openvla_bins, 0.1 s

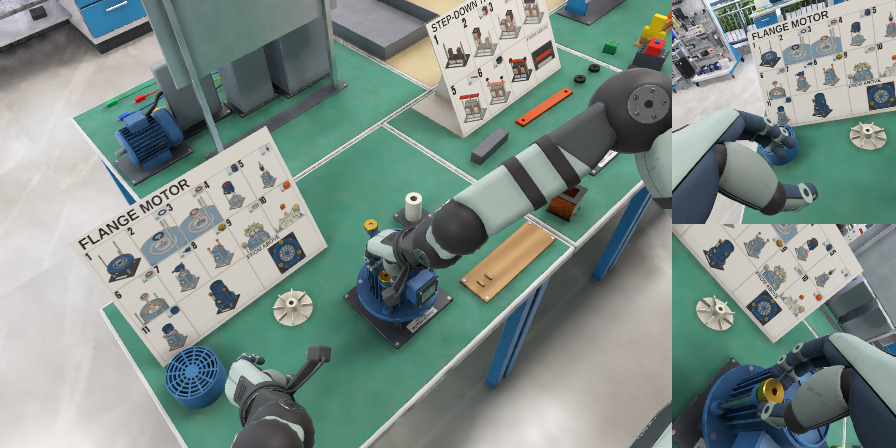R 83 86 848, 10 63 77, -61 -58 55, 22, tips 10 21 105, 20 57 105, 4 54 105, -9 35 47. L -90 211 715, 29 17 94, 91 26 -33, 38, tips 13 -14 104, 20 -65 106, 5 -65 106, -8 -34 56. Base. Camera 902, -10 -63 -77

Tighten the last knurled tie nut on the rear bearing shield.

128 128 128 124 101 95 74 128 127 128 128 129 128 128 129 128 128 128 128 128 128 128 128 128 128 121 128 128 128 128 128 128 128 128 128 128 128 128 128 128 128
